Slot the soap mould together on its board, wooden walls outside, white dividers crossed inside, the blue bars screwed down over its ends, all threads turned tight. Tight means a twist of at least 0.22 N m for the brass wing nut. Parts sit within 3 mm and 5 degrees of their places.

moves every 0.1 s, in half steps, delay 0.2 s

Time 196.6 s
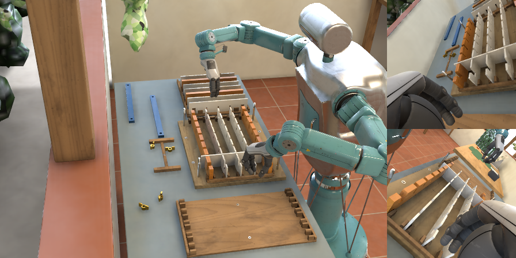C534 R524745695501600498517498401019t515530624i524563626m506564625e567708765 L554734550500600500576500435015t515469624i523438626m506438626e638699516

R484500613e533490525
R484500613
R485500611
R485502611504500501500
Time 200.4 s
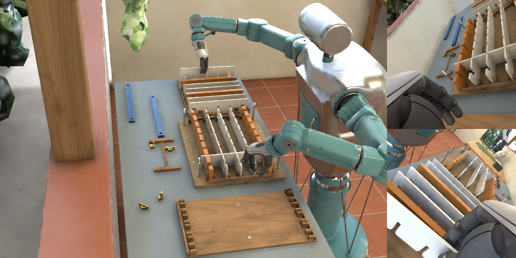C534 R516752759500600500517500401000t515538624i524553626m507553624e576708773 L554734550500600500576500435015t515469624i523438626m506438626e638699516

R513456411
R514476397e505490503
R513490388e497494497
R514496384
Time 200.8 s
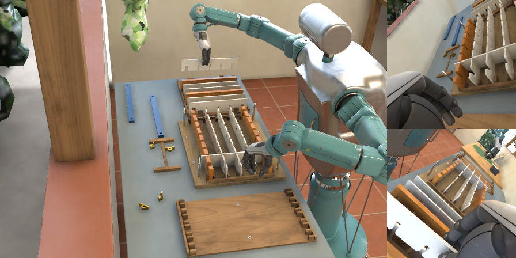C534 R518737745500600500517500401000t515538624i524553626m507553624e577705773 L554734550500600500576500435015t515469624i523438626m506438626e638699516

R516500385498500502500
R516502385
R514502384
R514502384e465498472
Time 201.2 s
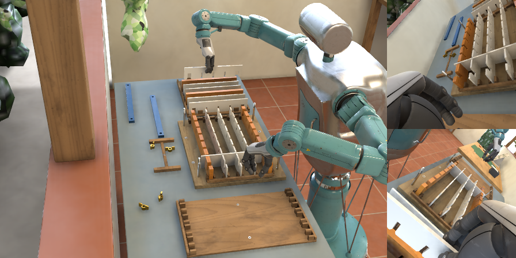C534 R521735722500600501517501401000t515538624i524553626m507553624e575705772 L554734550500600500576500435015t515469624i523438626m506438626e638699516

R514502384e458494465
R514500384e457496460
R516500385e455498454
R516500385e450496445
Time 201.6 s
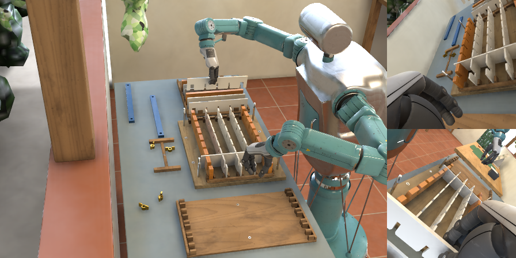C534 R524736697499600500517501401000t515538624i524553626m507553624e568704766 L554734550500600500576500435015t515469624i523438626m506438626e638699516

R516500385t503519492e452496439
R514500386e453494433
R516500387e456492427
R514500386e459492424
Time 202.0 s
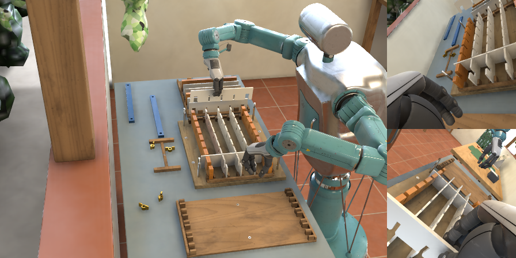C534 R527736673500600500517500401000t515539624i524553626m507553624e557704754 L554735550500600500576500435015t515469624i523438626m506438626e638699516

R514500384e463490416
R516500385500500502500e468490411
R516500387e474490409
R513504388e480492404
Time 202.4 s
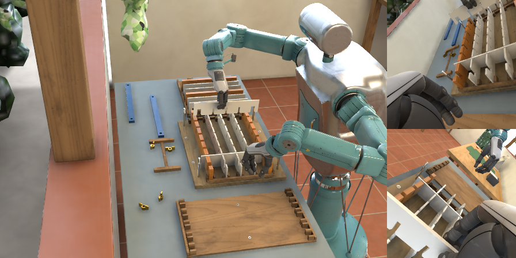C534 R531736649500600500517500401000t515539624i524553626m507553625e548701737 L554735550500600500576500435015t515469624i523438626m506438626e638699516

R512516396e486500411
R511530410e493510427
R508536434e498514444
R504534462498500502500
